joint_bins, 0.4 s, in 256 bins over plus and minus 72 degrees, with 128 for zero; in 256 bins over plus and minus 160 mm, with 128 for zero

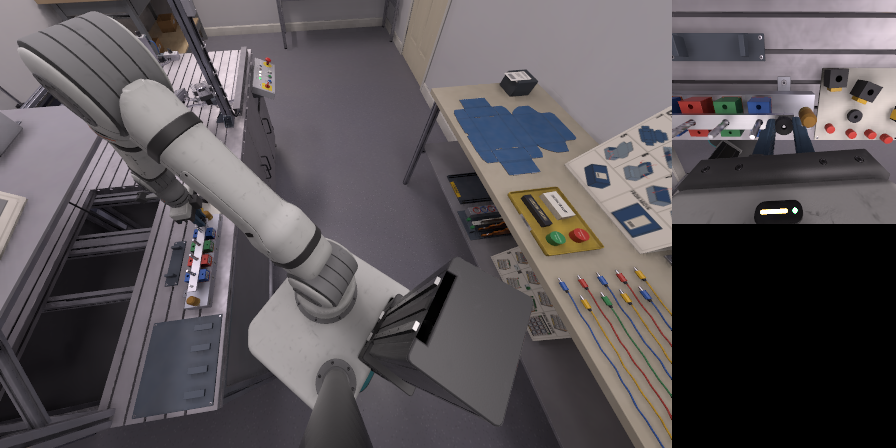R joints -5 36 111 0 32 137, 557 45 75, 0 0 -100, 74 -67 0, 23. Torso joints 517. Base. Camera -38 97 734, 28 -40 -87, -82 -57 0

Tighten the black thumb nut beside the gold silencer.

128 128 128 128 128 177 87 128 128 128 128
